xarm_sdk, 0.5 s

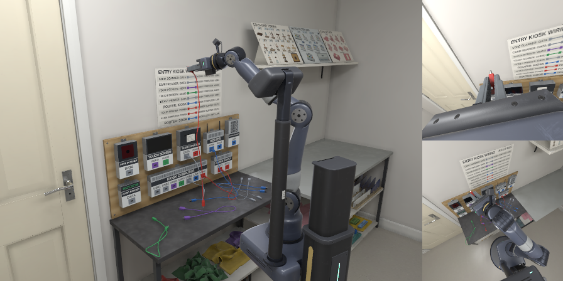R 420 264 766, 86 45 -22, 46 -89 -1, 11. Base. Camera -828 842 820, 85 -46 -27, -48 -88 0
arm.set_servo_cartesian([420.1, 264.5, 765.5, -178.6, -77.1, 26.1])
arm.set_gripper_position(83)
base.move(0.0, 0.0, 0.0)

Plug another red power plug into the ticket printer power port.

arm.set_servo_cartesian([420.0, 264.5, 765.6, -178.5, -77.1, 26.0])
arm.set_gripper_position(0)
base.move(-0.2, 0.1, 0.0)
